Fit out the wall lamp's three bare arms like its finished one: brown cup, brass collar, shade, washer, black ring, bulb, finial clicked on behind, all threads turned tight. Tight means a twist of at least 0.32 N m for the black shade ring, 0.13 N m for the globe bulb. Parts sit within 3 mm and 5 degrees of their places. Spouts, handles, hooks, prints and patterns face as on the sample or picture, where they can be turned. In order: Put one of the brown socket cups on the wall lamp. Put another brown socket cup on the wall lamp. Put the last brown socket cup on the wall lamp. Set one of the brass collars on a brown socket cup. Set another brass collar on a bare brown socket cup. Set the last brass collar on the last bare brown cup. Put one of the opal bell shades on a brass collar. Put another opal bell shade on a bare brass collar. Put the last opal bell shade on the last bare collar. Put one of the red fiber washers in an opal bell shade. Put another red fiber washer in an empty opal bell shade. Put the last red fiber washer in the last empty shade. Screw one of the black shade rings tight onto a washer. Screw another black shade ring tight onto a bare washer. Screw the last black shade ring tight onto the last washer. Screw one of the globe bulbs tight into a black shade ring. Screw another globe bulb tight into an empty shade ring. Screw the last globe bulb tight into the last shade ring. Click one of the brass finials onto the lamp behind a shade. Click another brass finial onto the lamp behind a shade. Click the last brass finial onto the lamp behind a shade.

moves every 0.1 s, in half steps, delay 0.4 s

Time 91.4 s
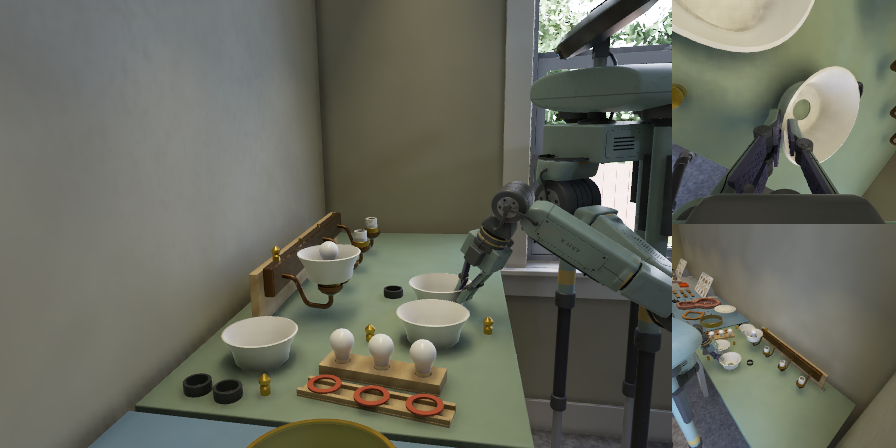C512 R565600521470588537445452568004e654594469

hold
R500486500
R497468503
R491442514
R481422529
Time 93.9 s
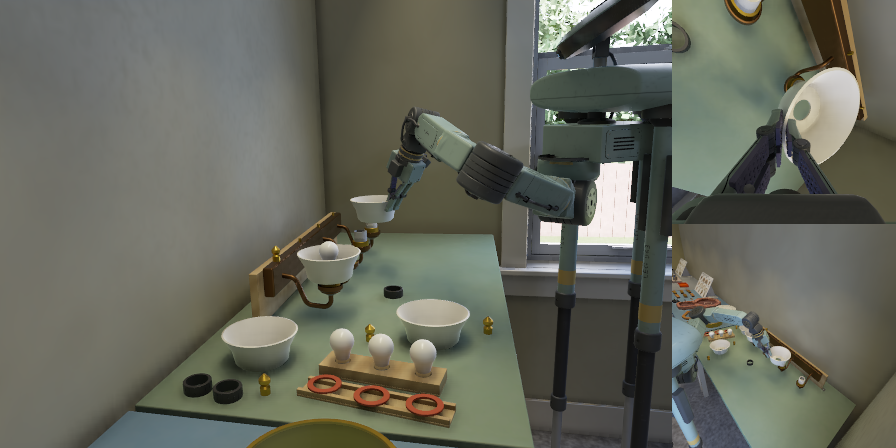C512 R534562601470588537444453569003e567529492

R503520605e466498597
R505534587e476502579
R505538552
R501532523
R497520503
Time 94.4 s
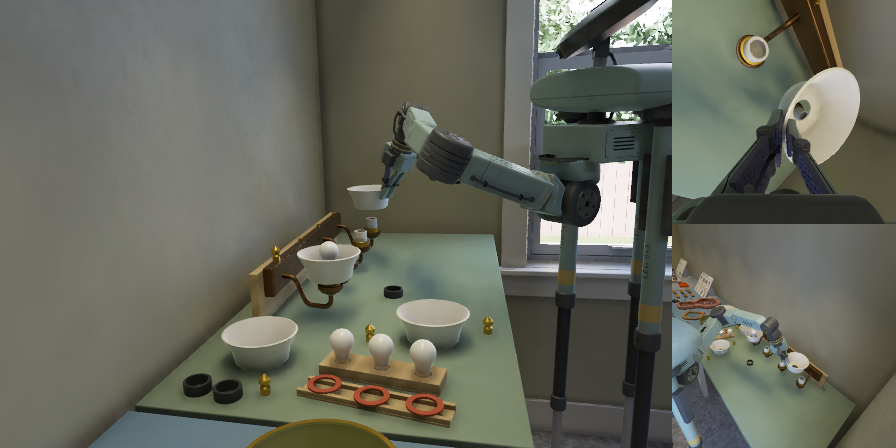C512 R534559631470588537444453569003e553524520

R498510498
hold
hold
hold
hold
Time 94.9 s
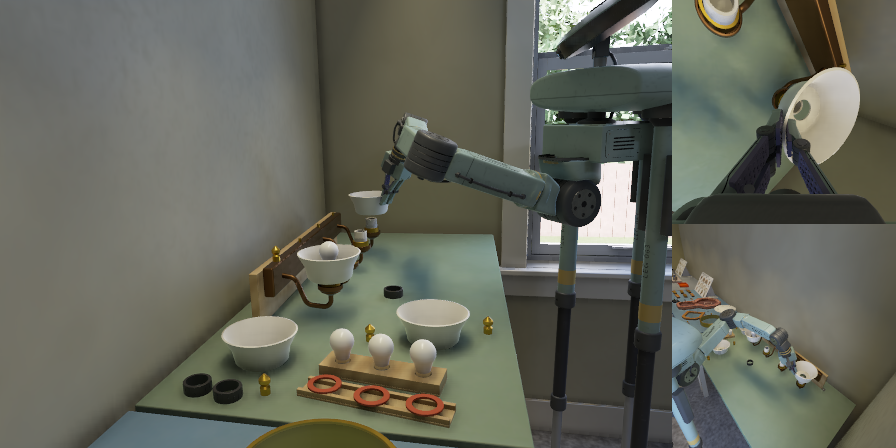C512 R535566644470588537445452568003e549525532

hold
R498508500
R498516500
R498522500
R500524500
R500530500
R500534500
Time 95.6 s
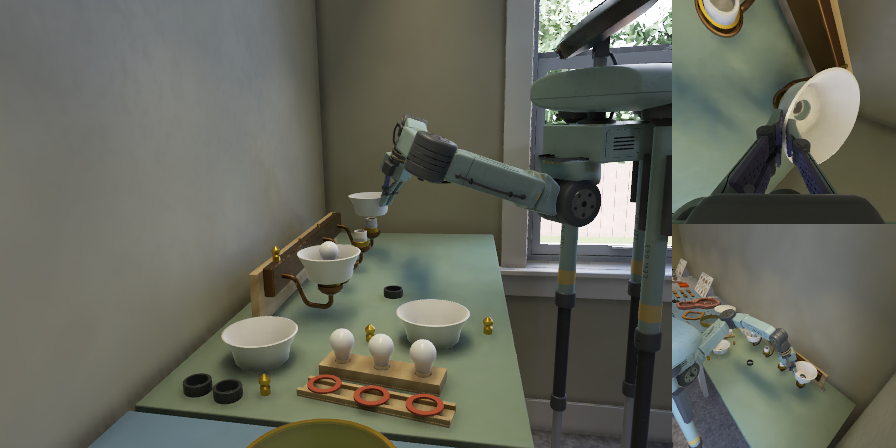C512 R534567643470588537445452568003e549526531

R500530500
R502522500
R502512498
hold
hold
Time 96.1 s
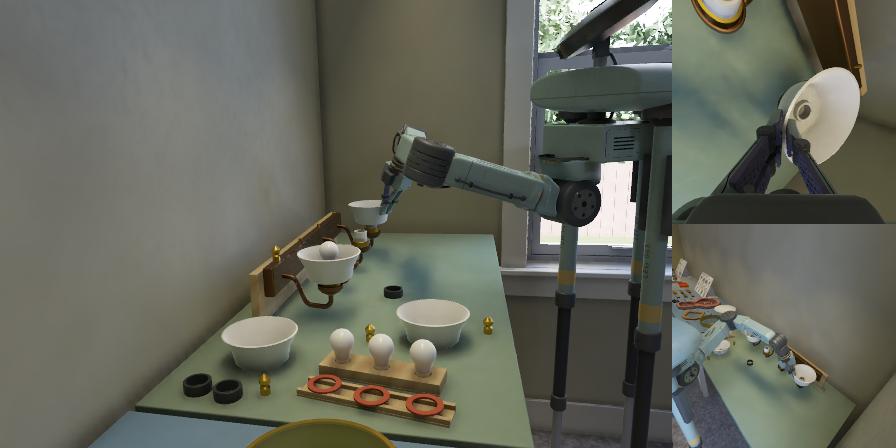C512 R534575644470588537445452568003e548529531

hold
R500500502500500500513
hold
hold
hold
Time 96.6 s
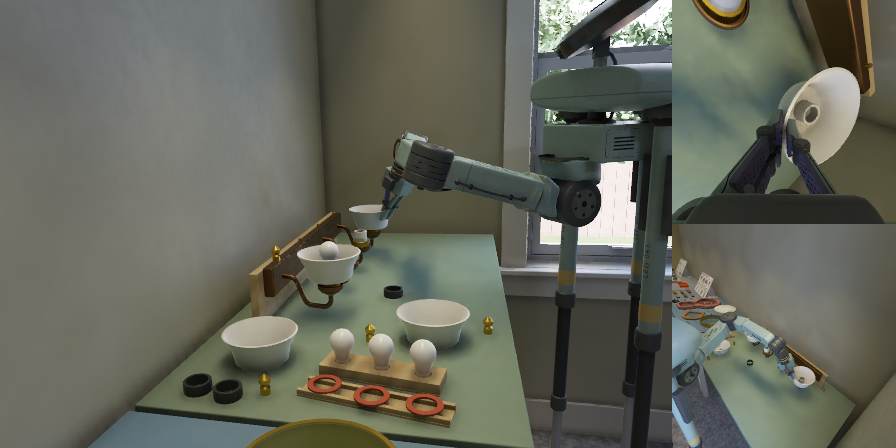C512 R534578643470588537445452568003e548530530

hold
hold
R503488495
R507476487
R511462476
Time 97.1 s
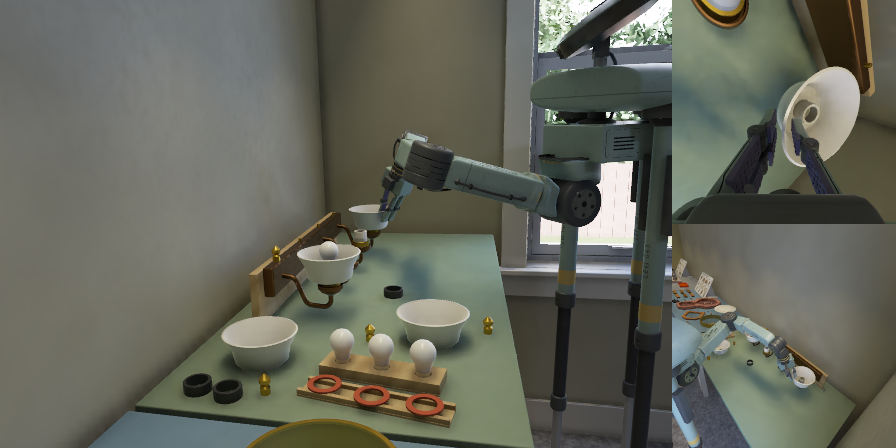C512 R534578644470588537445452568019e548530531

R512456464
R506468434500498500500
R500486408500498500507
R498502389
R498508387498498500500
R499512383498496500500e548536392
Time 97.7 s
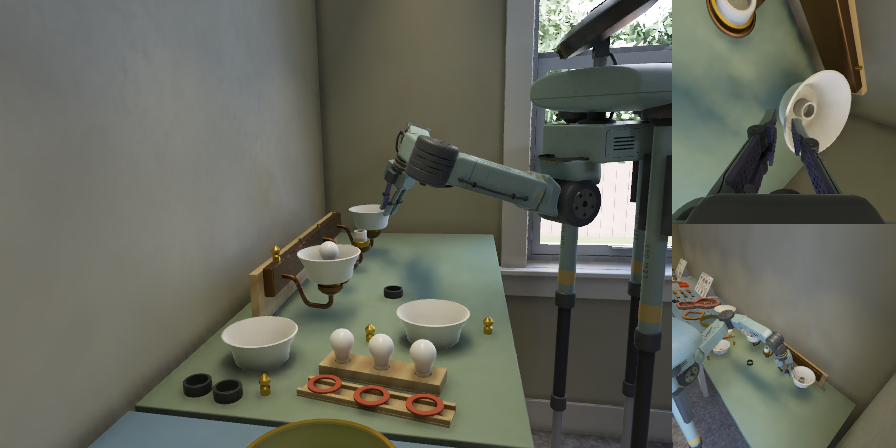C512 R536571639470588537445452568019e550527526

R501512385
R501514385500498498500
R503514384498496498500
R505514384
R507514387498498500500
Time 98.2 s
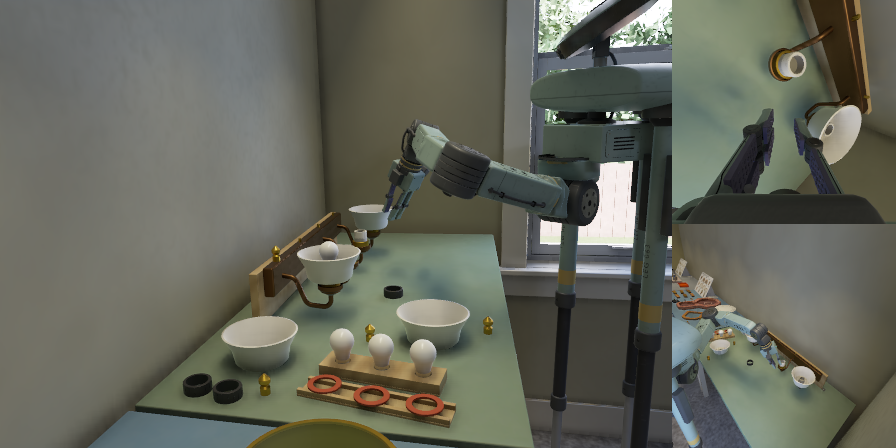C512 R536571612468588537444452567026e559531501

R507514383500498500500
R509514383500496500500
R511514386
R513514386
R513514384498498500500
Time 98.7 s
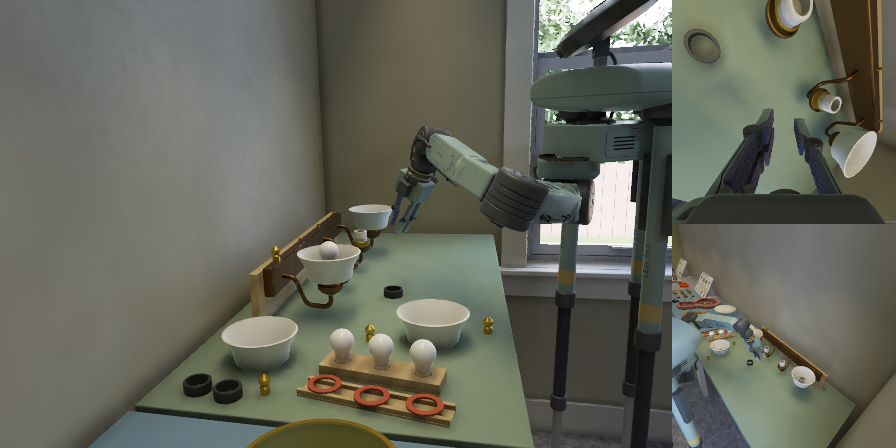C512 R537574583468588536442452566026e579543476

R515514385498496500500
R515514385
R516514389498498498500
R519514387498496498500
R521514386
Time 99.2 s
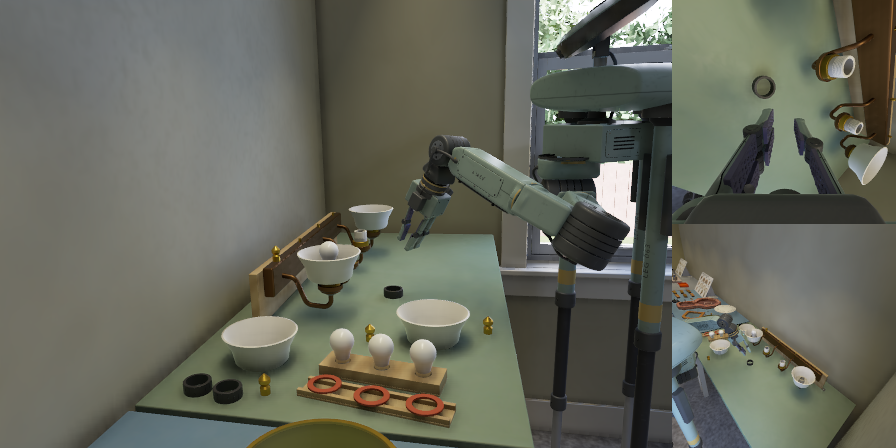C512 R540577554467587536441451564026e607557462

R521512386498496500500
R523514388
R525514389498498500500
R526514391500498500500
R528516390500496500500
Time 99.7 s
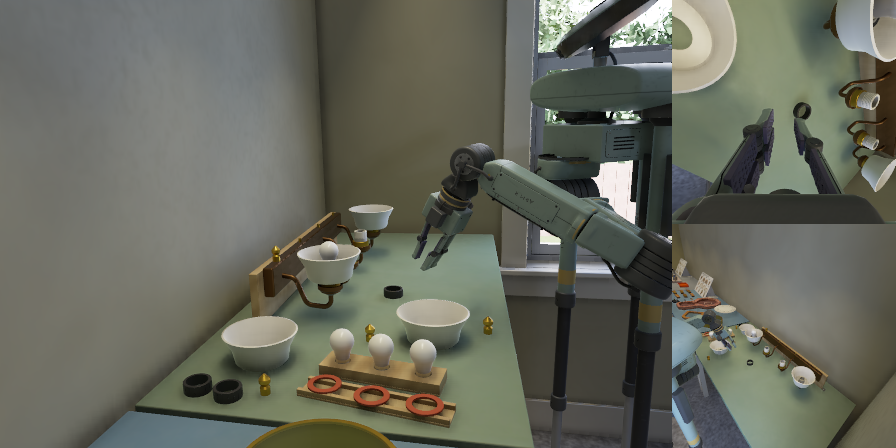C512 R545581524466588535439452562026e632570459

R528518390
R527522395498496498500
R524522409
R519522434
R510518465
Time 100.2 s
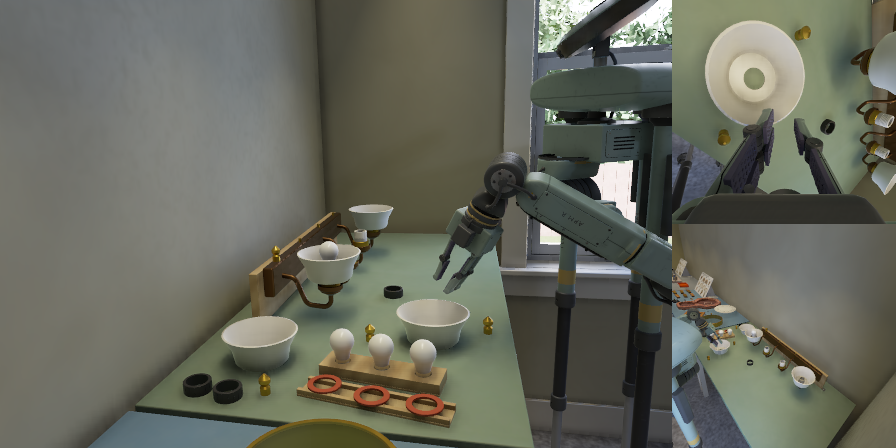C512 R552584496465587534438451561026e649578462

R503512486
R501506494
hold
hold
hold
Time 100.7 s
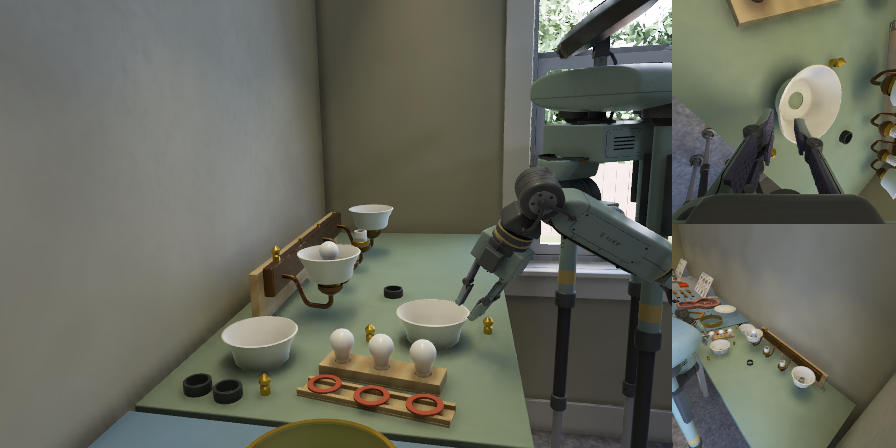C512 R558590476465588534436452560026e656581465

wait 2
R495510503
R490520508
R484534515
R482542517
R484540515
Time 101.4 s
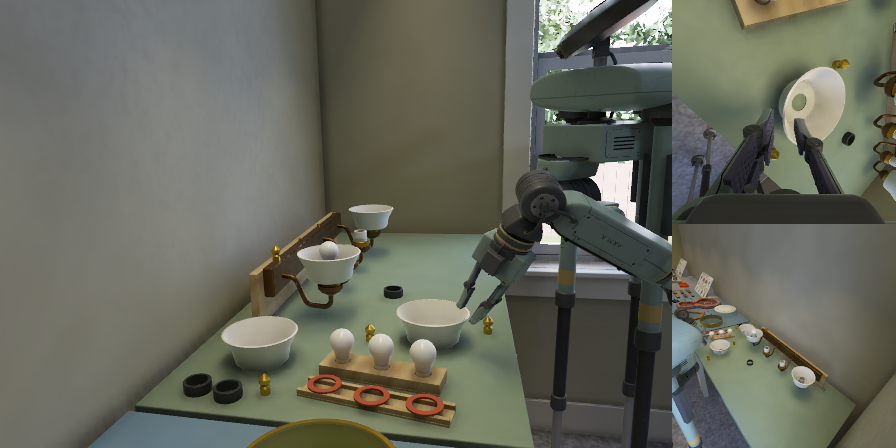C512 R558590475466588533436452560026e657581465

R490528510
R495514505
hold
hold
R500500500500500500474
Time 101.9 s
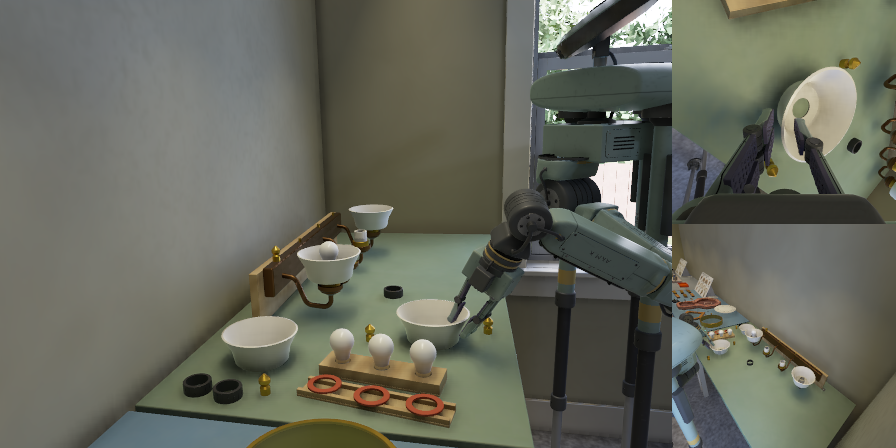C512 R554599479466588533436452560026e655586466

hold
hold
hold
hold
hold
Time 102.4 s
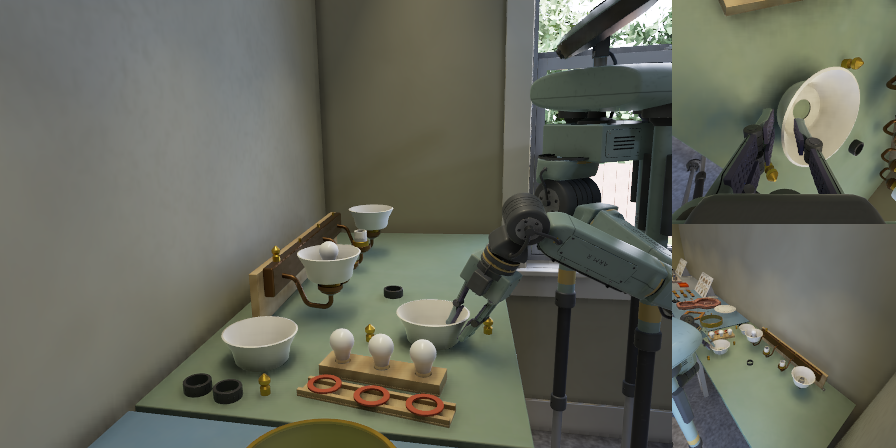C512 R553600479466588533436452560022e655587466

hold
hold
hold
hold
R500484500
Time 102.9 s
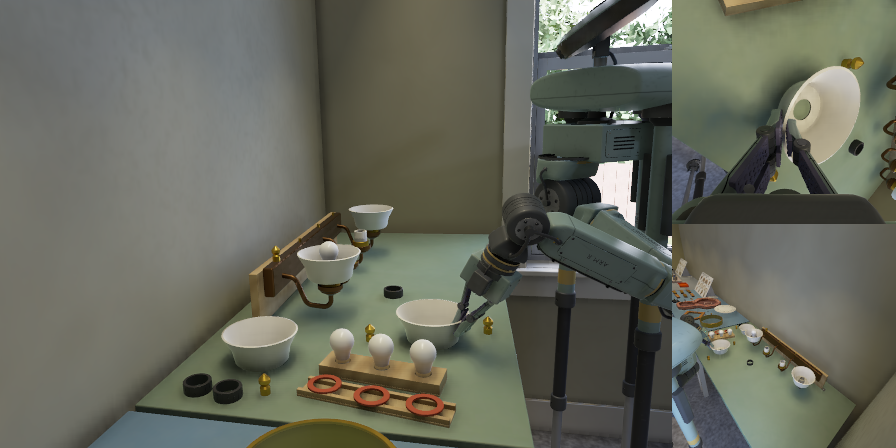C512 R553600479466588533436452560003e655587466

R499468504
R494440517500498502500
R491420533
R485414558500498500500
R479422577502496500500
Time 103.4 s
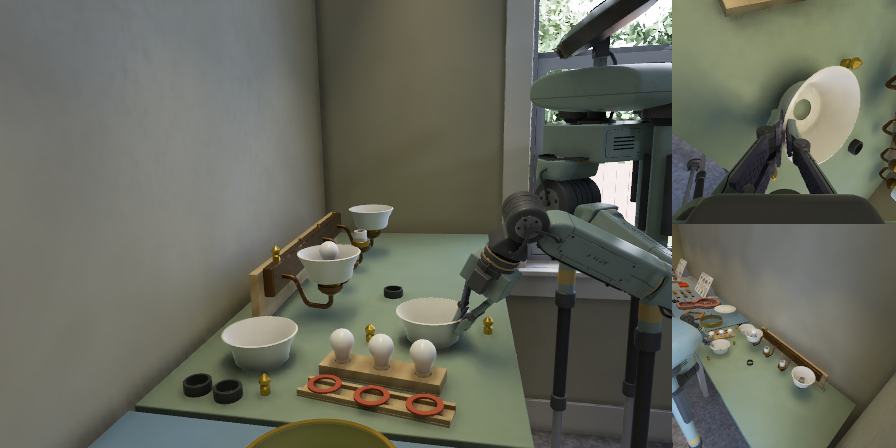C512 R553599479466588533436452560003e655587466

R473436592502496500500
R474448599502496502500
R472458607502496502500
R472464610502494500500
R474470611502494500500
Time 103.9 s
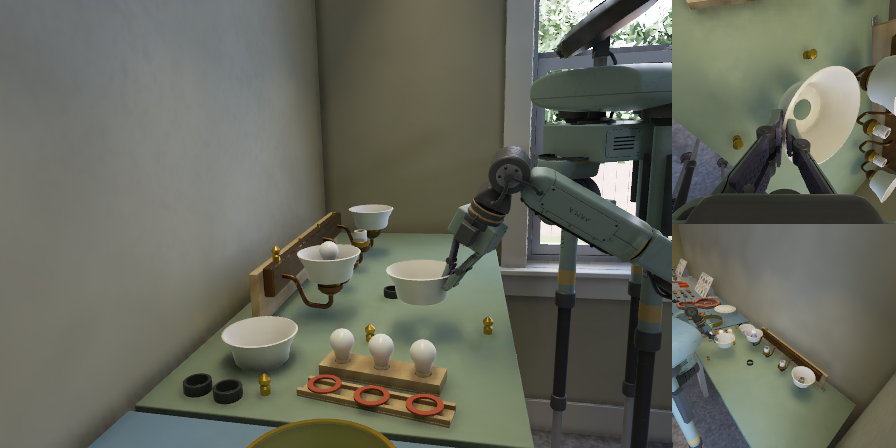C512 R550580492465588531434453559003e648575461

R474476611
R473478613502496502500
R473476613502494500500
R477476614502494500500
R477476612502496502500
